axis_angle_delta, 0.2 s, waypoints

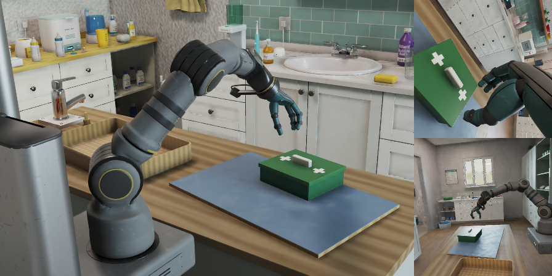R 590 -80 193, -7 -31 -95, 98 -19 -1, 44, tips 13 10 104, 18 67 105, 3 68 105. Base. Camera -587 -741 657, 74 58 -34, 61 -79 -3

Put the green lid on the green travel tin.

done
